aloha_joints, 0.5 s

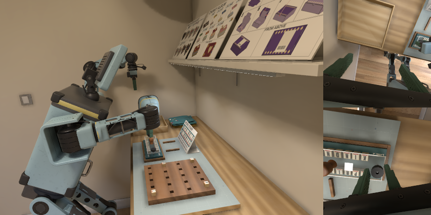R joints 124 -9 -89 84 94 -91 -107, 411 135 83, 0 0 -100, -33 94 0, 34. L joints 37 134 15 104 139 -97 21, 358 394 352, 0 0 -100, 0 -100 0, 110. Torso joints 368. Base. Camera 326 -1093 554, 14 96 -24, 98 -16 -8
[0.649, 2.343, 0.269, 1.824, 2.425, -1.700, 0.371, 1.00, 2.167, -0.149, -1.551, 1.460, 1.648, -1.590, -1.867, 0.31, 0.368, 0.000, 0.000, 0.000]

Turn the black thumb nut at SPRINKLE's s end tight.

[0.651, 2.344, 0.271, 1.818, 2.427, -1.704, 0.369, 1.00, 2.157, -0.148, -1.533, 1.461, 1.636, -1.606, -2.839, 0.31, 0.366, 0.000, 0.000, 0.000]
